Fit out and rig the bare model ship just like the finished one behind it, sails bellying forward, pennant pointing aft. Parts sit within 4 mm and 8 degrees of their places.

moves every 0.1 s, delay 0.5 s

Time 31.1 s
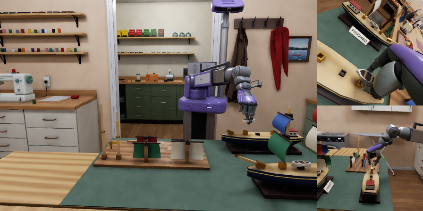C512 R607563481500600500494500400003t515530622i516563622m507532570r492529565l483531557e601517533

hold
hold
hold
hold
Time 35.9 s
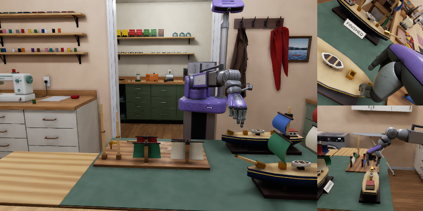C512 R586567482505600501492501400018t516522622i515573622m506536586r491531578l482532570e581520535

R445503505
R446503506499500498500
R446504506499500497500
R445504506500500497500
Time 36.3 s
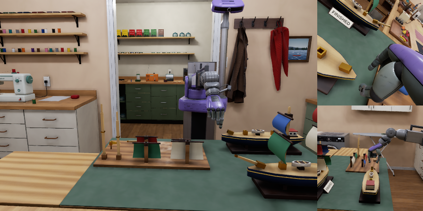C512 R563569485509600500493501400018t516522622i515573622m506536586r491531578l482532570e560522538

R446504505500501498500
R446504505500500498500
R446504505500500498500
R446504505499500498500
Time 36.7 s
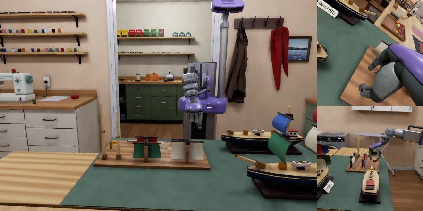C512 R540571487513599499493500400018t516522622i515573622m506536586r491531578l482532570e539524540

R447504506499500498500
R446504506500500497500
R446504505500501497500
R446504505500501498500
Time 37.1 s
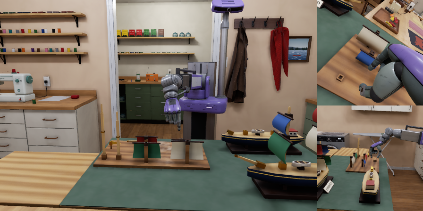C512 R517573489517598500493501400018t516522622i515573622m506536586r491531578l482532570e517526540

R448505505500500498500
R452505505500500498500
R458506505500500498500
R471507504
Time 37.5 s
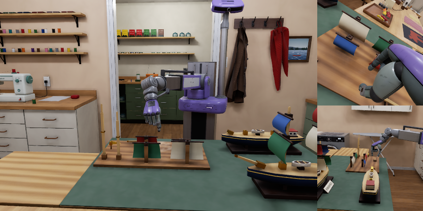C512 R494575492522598499493500400018t516522622i515573622m506536586r491531578l482532570e495528541

R482507502
R492507501
R499508501
R502506501
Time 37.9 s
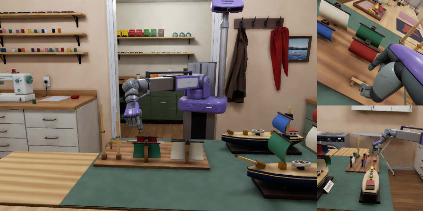C512 R473578494525597499493500400018t516522622i515573622m506536586r491531578l482532570e476531542

hold
hold
hold
hold
